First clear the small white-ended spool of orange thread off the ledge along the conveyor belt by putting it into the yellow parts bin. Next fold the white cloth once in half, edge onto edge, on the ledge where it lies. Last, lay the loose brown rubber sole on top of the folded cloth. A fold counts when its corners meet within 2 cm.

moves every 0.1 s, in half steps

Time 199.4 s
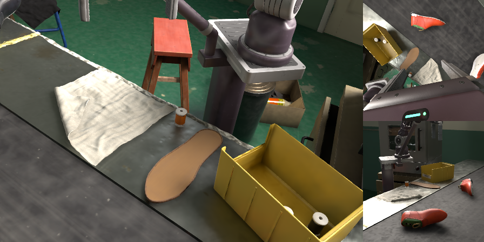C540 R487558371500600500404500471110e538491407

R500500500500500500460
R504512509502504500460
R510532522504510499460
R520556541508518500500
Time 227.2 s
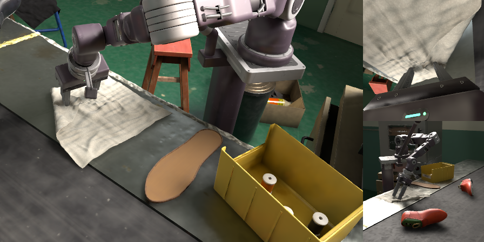C540 R448649441480588543418508444051e502558375

R481502487e498514500
R488504492498500502500e500506500
R495504497494500509496e502496500
R500504500494500509500e502494500
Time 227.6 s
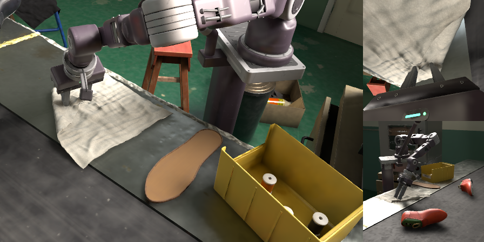C540 R446650439478588542417506444039e502559375

R500504502497500505495e502498500
R500502500
R498502498500500500495
R495502497
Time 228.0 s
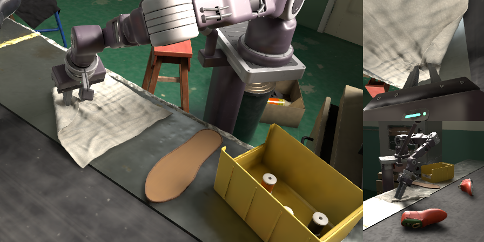C540 R446650439476588540417503444029e502559375

R495502497
R495502497502500498500
R495502497
hold
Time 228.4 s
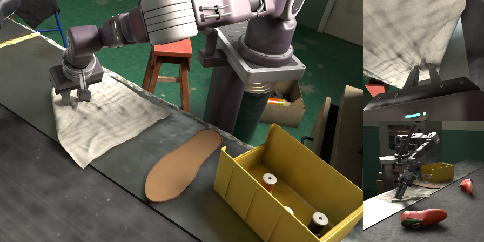C540 R445650439477588541417504444029e502558376

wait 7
R500502498500500500495
R500502498500500500490
R498502498502500498500
R498502498502500498490
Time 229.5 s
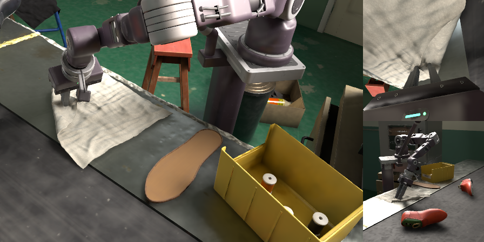C540 R445650439477588541417504444028e502558376

R495502497501500496493
R495502495501500496491
R493502495502500498491
R493502497
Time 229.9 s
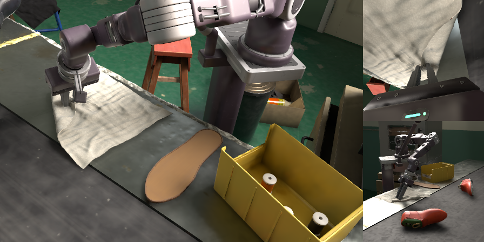C540 R444650438479588542417507444016e501559376

R493500497500500502492
R495500497496500503495
R495500497497500505500
R493500497497500505500
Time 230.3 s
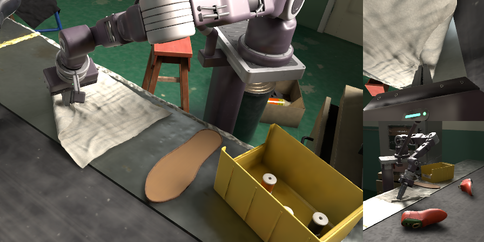C540 R442650437477588541417505444002e501558376

R495500497
hold
hold
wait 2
R504486497498504502500
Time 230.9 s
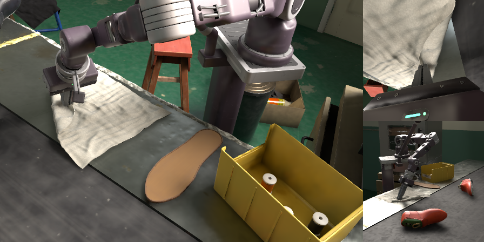C540 R442650437476588541417503444002e501558376

R509470492497510505500
R516458487497518505500
R521454484498524502500
R527452483498532502500
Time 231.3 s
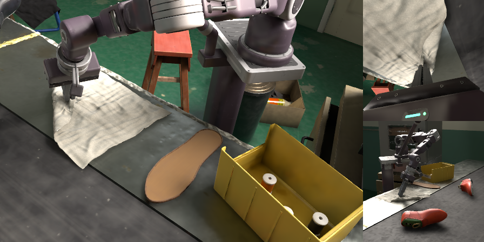C540 R445643434478588541412500453002e504553374

R531454482500534500500
R528462487500530500500
R519474490502520498500
R509488496500510498500
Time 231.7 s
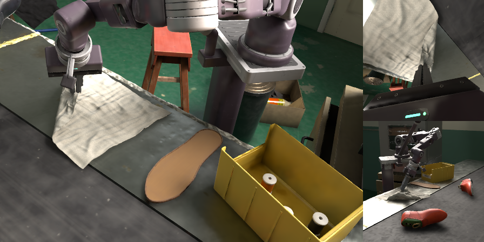C540 R449635432485588544405499470002e509551371

hold
hold
hold
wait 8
R506498497500508500500
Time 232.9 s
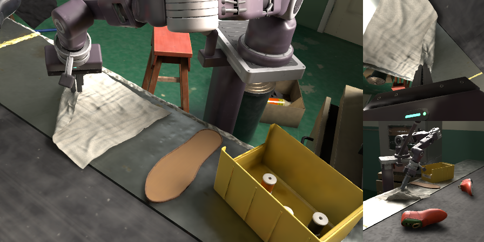C540 R450635431487589545404500472002e509551371

R513498495500518500500
R521498494500528500500
R528498495498534500500
R529498492498538500500
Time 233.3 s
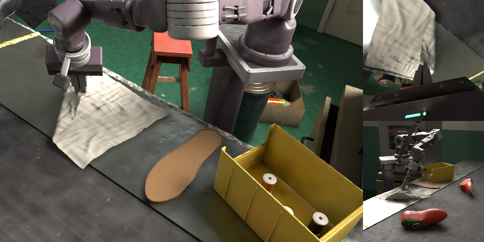C540 R454634430494589546401500488002e510553370

R529498492498538500500
R531498490496538499500
R530498488496540499500
R532500484496540501500
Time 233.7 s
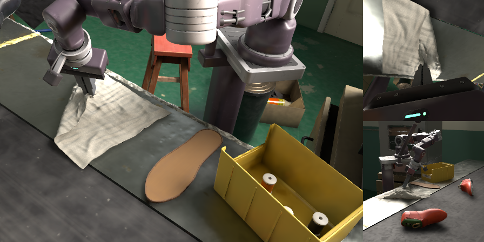C540 R459634428504590544401499511002e509555370

R533500482496540501500
R530500476494538501500
R529500472494538501500
R529500468494538501500
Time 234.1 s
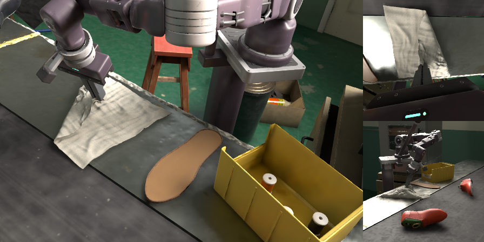C540 R466634424516591538409499541002e509555370

R530500466494538501500
R528500464493538503500
R523502461493538503500
R518502456494538503500
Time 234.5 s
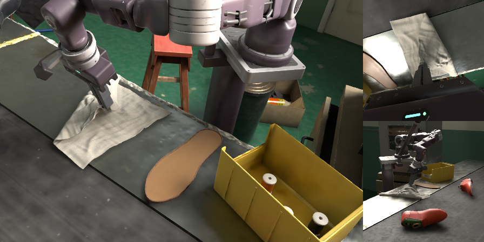C540 R471634417522593530420499561002e510554369

R515502452495538505500
R511500451493538505500
R507500452493538505500
R501502451495536505500
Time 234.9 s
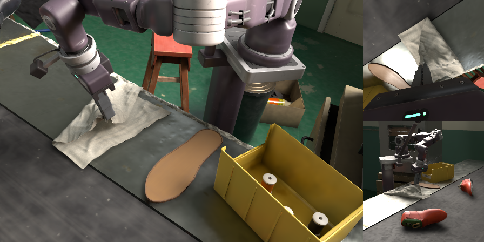C540 R473634407526595519442500581002e512553368

R496502456495534505500e503508495
R494500467497528505500
R494500479497518505500
R496500489498508502500
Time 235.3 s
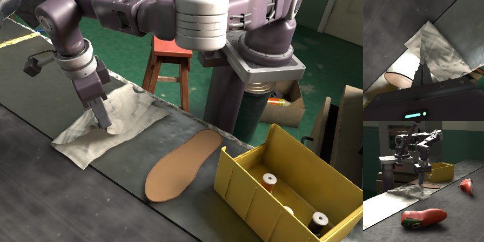C540 R473634400525596512458500591002e513555368

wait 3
R500500500
hold
hold
R510502490500502500500
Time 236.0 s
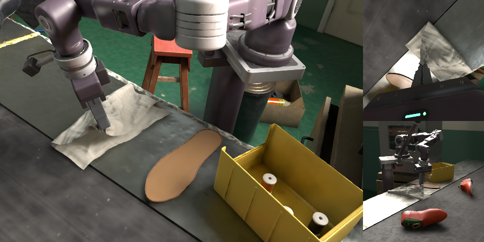C540 R472634399525596511459500591002e513555368

R519502480500504500500
R524502475500506500500
R522502477
R513502485
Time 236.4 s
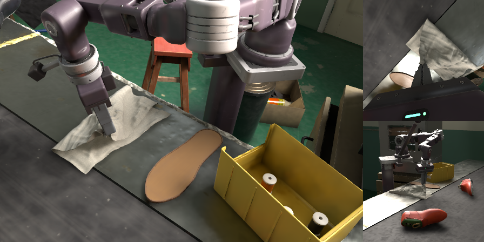C540 R476634395525596511462500592002e517554365

hold
R502500500500502498500
hold
hold
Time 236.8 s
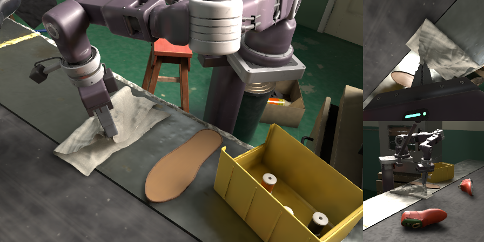C540 R477635394526596510462500593002e517554365

hold
hold
R491508498500504502500
R482516493500510500500
R476522490500514500500
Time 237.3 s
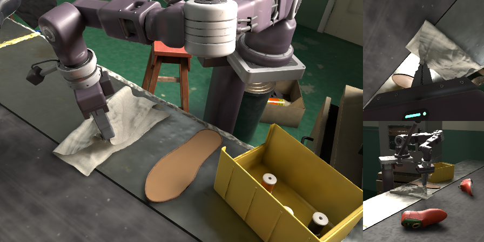C540 R475637393526596510466500594002e516556366

R474524491498516500500
R476526490498516500500
R478526490500516500500
R480524490500512502500
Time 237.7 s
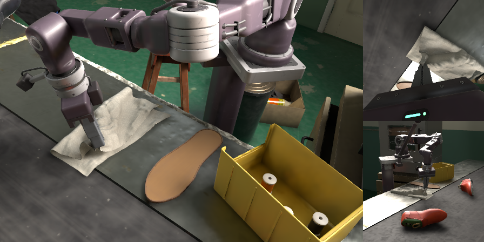C540 R471641392528596507476500597002e511560368

R484518493500510502500
R491510496
hold
hold
hold
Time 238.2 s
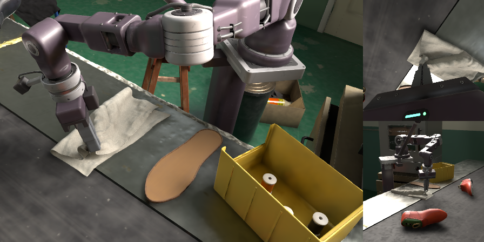C540 R469643391527596506480500598002e509562369

hold
R499504494500502500500
R496508489500506500500
R497512482500508500500
R496514480500508500500
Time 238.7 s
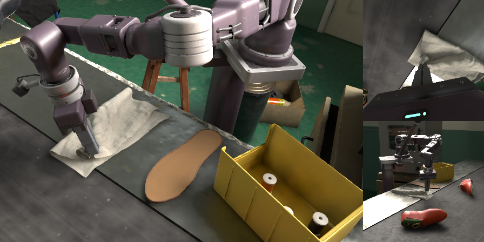C540 R468645389527596505483500599002e509563369

R496514480500508500500
R495510485498506500500
hold
R500502498
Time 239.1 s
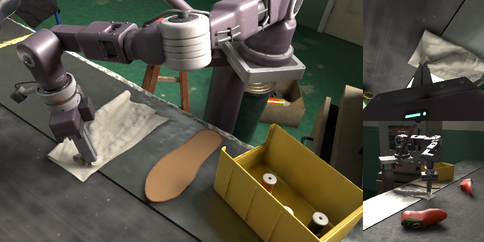C540 R467647386528596504487500599002e508564370

hold
hold
hold
R500506500
R498512500
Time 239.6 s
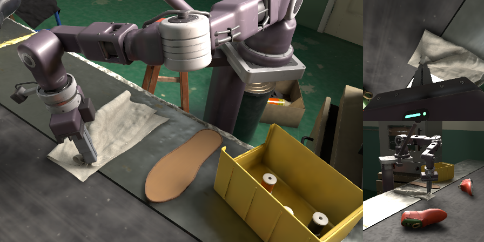C540 R468648386527596503487500599002e508564370

R498516500
R498516500500500500510
R500510500
R500504498498500500522
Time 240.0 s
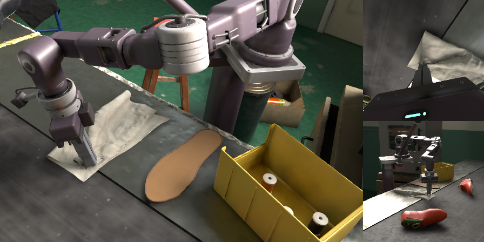C540 R467650386527596503487500599002e508566370

R501502494
R502500489498500500534
R504500487
R501500486500500500506
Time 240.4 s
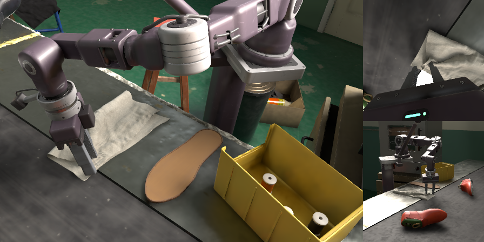C540 R468650384527596502487501599042e508566370

R501500486502500500500
R501500486
R502500487
R502498489e506506497
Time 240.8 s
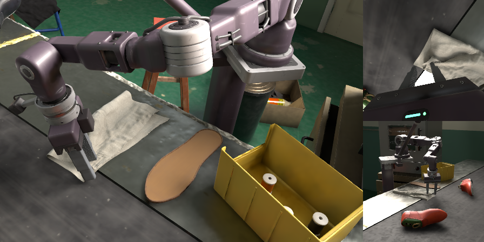C540 R468650382527596503487500599042e509566369

R499490494
R495480497
R492472500
R490466500
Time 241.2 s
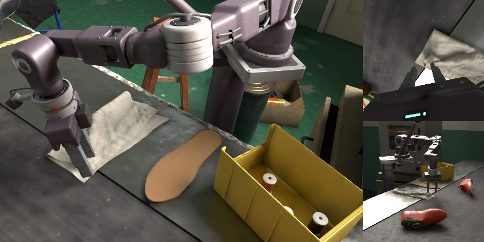C540 R467646381527596503487501599042e509565369

R490470500
R494478499
R498488498
hold
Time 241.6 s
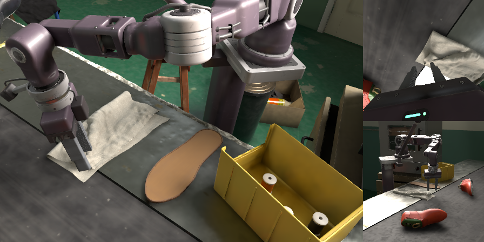C540 R466642380527596503487501599042e508562370

hold
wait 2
R499484506500494500500
R503468514502484498500
R517470527503464495500
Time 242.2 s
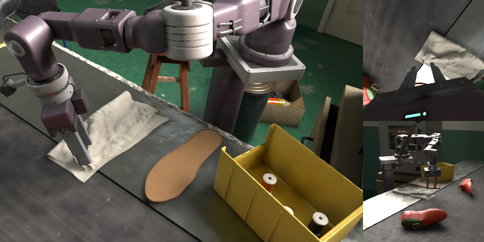C540 R466638382528596505480500598042e509560370

R533484543505444495500
R542494551505434493500
R545496555505432493500e547492471
R547496556507432493500
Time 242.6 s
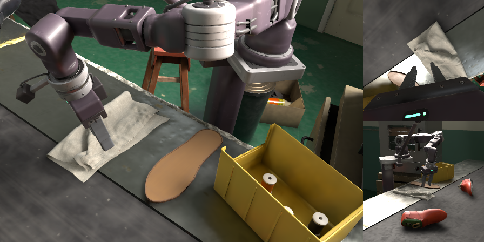C540 R474637392526595520440500580042e515557366

R546498560509432492500
R548500568509432494500
R549502576509432494500
R551506584509432496500
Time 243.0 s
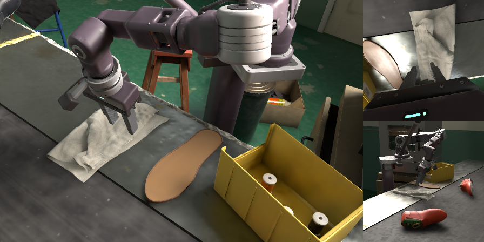C540 R484637406516593534410499545042e527554360

R552510594511430496500e561494478
R553512598512432498500e556498483
R553510596514436497500e546502485
R541506576512452498500e533506490
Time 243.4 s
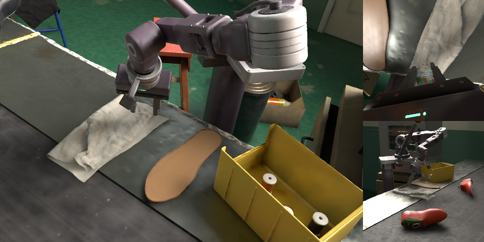C540 R494639424500590544400499501042e537552357

R528504554510468498500
R516502530506484499500
hold
hold
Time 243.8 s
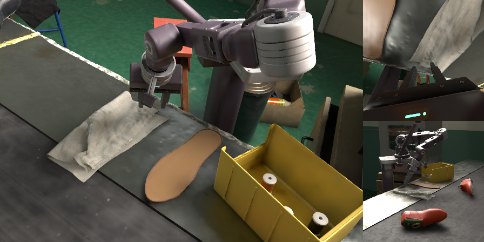C540 R497639429496589546400500491042e540554356

hold
hold
R500510512500500502491
R499522525
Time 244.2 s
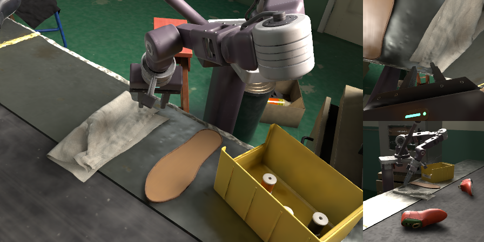C540 R497641430495588547400500491042e539555356

R498532533499498504500e472534503
R494536534499498504500e428464528
R500530533e416434538
R505522526500502502500e444468527
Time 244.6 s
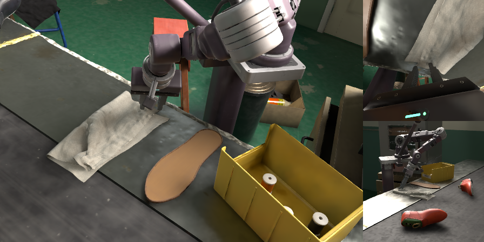C540 R496647436493589546400498490033e528552360

R503518518e481516506
R500518512e493532497
R499514506
hold
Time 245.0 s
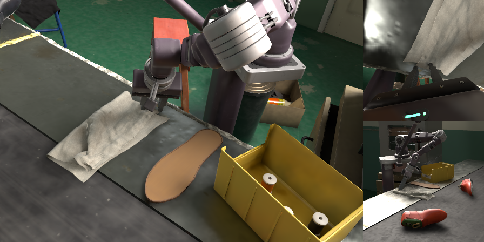C540 R496650439493588546400497491033e525556361

hold
R500502500500500500496
hold
R500502500500500500495
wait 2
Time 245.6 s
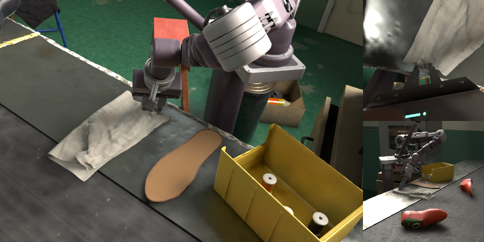C540 R496650439493588547400497491028e525556361

hold
R500502498500498500495
R498502498
R496502499500500500495
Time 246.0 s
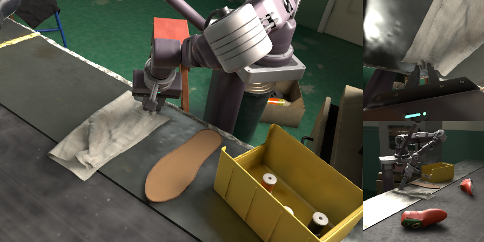C540 R496650439493588547401497491019e525556361

R494502499
R494502499
R493502497
R493502497
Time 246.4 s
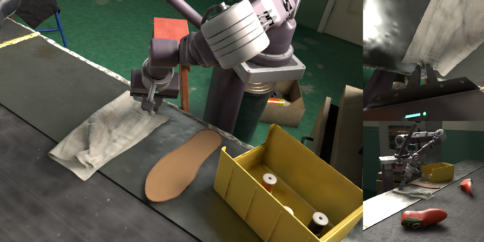C540 R495650439493588547400497491018e524555361

R494502499
hold
hold
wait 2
R500502498499500506494e509508494
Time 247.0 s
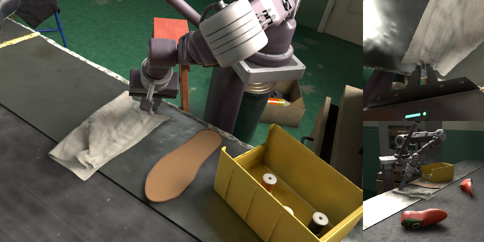C540 R495650439493588547400497491018e523555362

R500500498498500513491e515510493
R502500500498500511500e507500497
R506500501e496490503
R508500500500500500500e493486505
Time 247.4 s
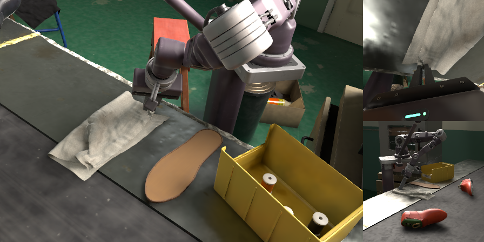C540 R495650439488588546401491491009e524555361

R508500500501500496495
R508500500501500494495
R506500501500500492500
R504500501
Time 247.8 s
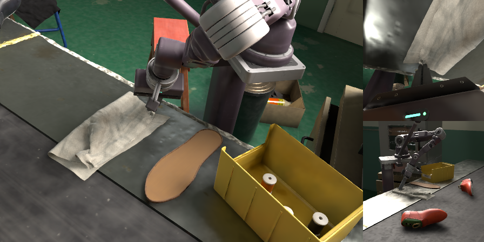C540 R497650439491588546401495491002e522552363

R502500500
hold
hold
hold
R499488496502502498500
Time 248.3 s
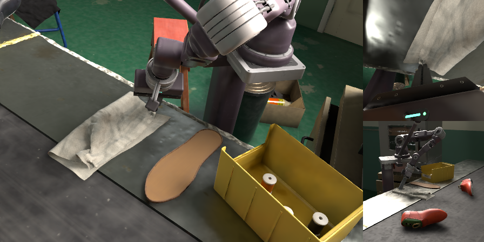C540 R497650439492588546401496491002e522551363

R497478493505502495500
R496472491505502493500
R496476491505502495500
R497484494
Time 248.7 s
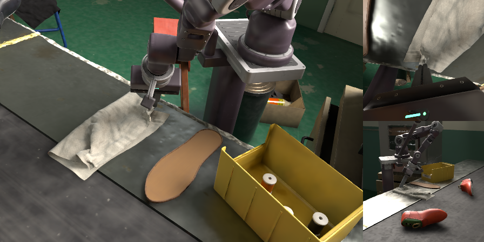C540 R496645437496587549400500492002e519539368

hold
hold
R500500500
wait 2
R492484500502502500500
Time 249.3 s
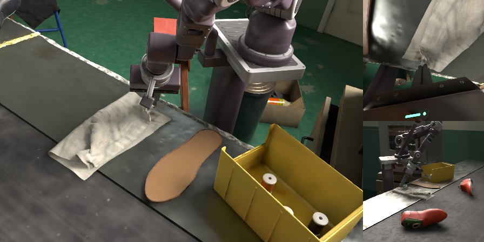C540 R496644437496587550400500493002e518537369

R483468497504506499500
R472452493506508499500
R468442490508510500500e454402613
R467436486509512502500e479428583
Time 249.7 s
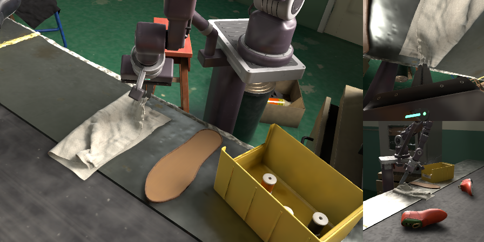C540 R491636436498585553400500497002e510520387

R480444481508512500500e502456542
R508474478e518486497
R532510478498500498500e529512460
R540532484496494499500e532530441
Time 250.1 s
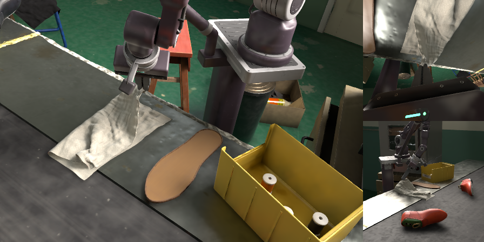C540 R492630432501583555400500502002e513515389

R533540492494492499500e528538442
R528544497494490499500
R522544498494490499500
R518538499494492499500
